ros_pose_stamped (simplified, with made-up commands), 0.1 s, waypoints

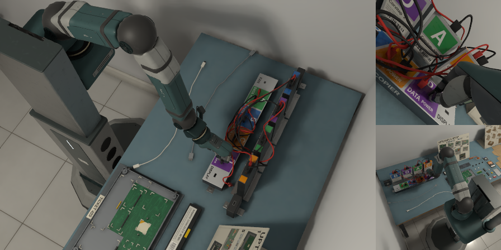R 32 -553 53, -8 -11 -99, 3 -99 10, 0, tips 15 39 125, 16 54 126, 6 45 63. Base. Camera -459 -809 1431, 36 28 -89, 49 -87 -7
pose: {position: {x: 0.0315, y: -0.5530, z: 0.0526}, orientation: {x: 0.998, y: 0.014, z: -0.043, w: 0.053}}
gripper: {position: 0.0000}
thumb: {thumb_x: 0.0153, thumb_y: 0.0387, thumb_z: 0.1248}
index: {index_x: 0.0162, index_y: 0.0541, index_z: 0.1263}
middle: {middle_x: 0.0061, middle_y: 0.0447, middle_z: 0.0629}
base: {forward: 0.0000, left: 0.0000, turn_left: 0.000}

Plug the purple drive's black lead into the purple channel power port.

pose: {position: {x: 0.0326, y: -0.5520, z: 0.0402}, orientation: {x: 0.998, y: 0.014, z: -0.041, w: 0.048}}
gripper: {position: 0.0003}
thumb: {thumb_x: 0.0203, thumb_y: 0.0794, thumb_z: 0.1019}
index: {index_x: 0.0252, index_y: 0.0130, index_z: 0.1003}
base: {forward: 0.0000, left: 0.0000, turn_left: -0.001}
